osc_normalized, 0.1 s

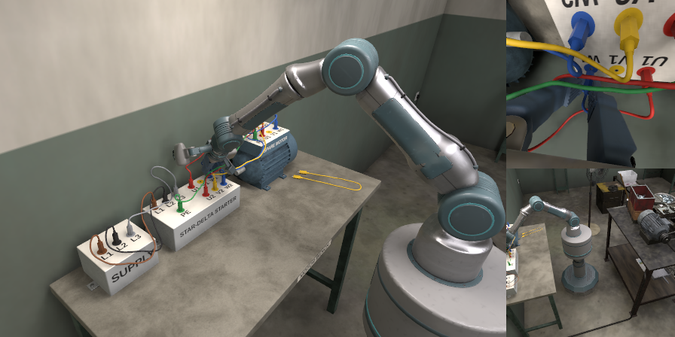R 708 312 121, 61 -2 -79, 4 100 1, 11. Base. Camera -196 765 731, 70 -50 -52, -56 -83 4

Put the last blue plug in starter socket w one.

[0.001, -0.004, -0.022, 0.015, 0.016, 0.001, 1.00, 0.000, 0.000, 0.000]
